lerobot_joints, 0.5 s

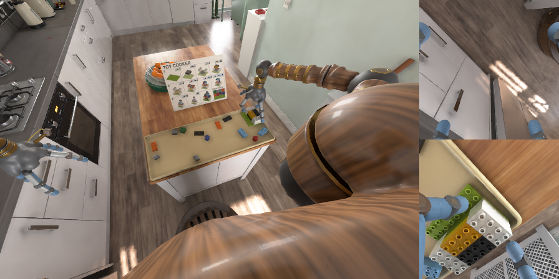R joints 76 86 -108 94 -95 72 -69, 613 -577 58, 0 0 -100, -4 -100 0, 84, tips 0 -52 179, 138 0 163, -1 52 179, -141 0 162. L joints 75 106 -112 110 99 -64 119, 579 503 163, 0 0 -100, 0 -100 0, 195, tips 0 110 179, 110 0 179, 0 -110 179, -110 0 179. Torso joints 436. Camera 99 -29 766, 48 -22 -85, -42 -91 0
{"right_j1.pos": 76.2, "right_j2.pos": 86.3, "right_j3.pos": -108.0, "right_j4.pos": 93.7, "right_j5.pos": -95.2, "right_j6.pos": 72.3, "right_j7.pos": -68.8, "right_grip.pos": 43, "right_thumb_x.pos": 0.0, "right_thumb_y.pos": -51.7, "right_thumb_z.pos": 178.8, "right_index_x.pos": 138.4, "right_index_y.pos": 0.0, "right_index_z.pos": 163.3, "right_middle_x.pos": -0.5, "right_middle_y.pos": 51.8, "right_middle_z.pos": 179.0, "right_ring_x.pos": -140.9, "right_ring_y.pos": 0.1, "right_ring_z.pos": 161.9, "left_j1.pos": 75.2, "left_j2.pos": 105.9, "left_j3.pos": -112.1, "left_j4.pos": 109.7, "left_j5.pos": 98.5, "left_j6.pos": -64.3, "left_j7.pos": 119.5, "left_grip.pos": 100, "left_thumb_x.pos": 0.0, "left_thumb_y.pos": 109.7, "left_thumb_z.pos": 178.8, "left_index_x.pos": 109.7, "left_index_y.pos": 0.0, "left_index_z.pos": 178.8, "left_middle_x.pos": 0.0, "left_middle_y.pos": -109.7, "left_middle_z.pos": 178.9, "left_ring_x.pos": -109.8, "left_ring_y.pos": 0.0, "left_ring_z.pos": 178.8, "t1.pos": 435.9}

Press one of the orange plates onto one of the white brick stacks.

{"right_j1.pos": 76.6, "right_j2.pos": 88.3, "right_j3.pos": -105.7, "right_j4.pos": 96.5, "right_j5.pos": -93.7, "right_j6.pos": 74.6, "right_j7.pos": -67.1, "right_grip.pos": 41, "right_thumb_x.pos": 0.0, "right_thumb_y.pos": -48.6, "right_thumb_z.pos": 178.9, "right_index_x.pos": 146.0, "right_index_y.pos": 0.0, "right_index_z.pos": 157.6, "right_middle_x.pos": -0.4, "right_middle_y.pos": 48.8, "right_middle_z.pos": 179.0, "right_ring_x.pos": -145.4, "right_ring_y.pos": 0.1, "right_ring_z.pos": 157.9, "left_j1.pos": 75.2, "left_j2.pos": 105.9, "left_j3.pos": -112.0, "left_j4.pos": 109.7, "left_j5.pos": 98.6, "left_j6.pos": -64.4, "left_j7.pos": 119.5, "left_grip.pos": 100, "left_thumb_x.pos": 0.0, "left_thumb_y.pos": 109.7, "left_thumb_z.pos": 178.8, "left_index_x.pos": 109.7, "left_index_y.pos": 0.0, "left_index_z.pos": 178.8, "left_middle_x.pos": 0.0, "left_middle_y.pos": -109.7, "left_middle_z.pos": 178.9, "left_ring_x.pos": -109.8, "left_ring_y.pos": 0.0, "left_ring_z.pos": 178.8, "t1.pos": 434.9}
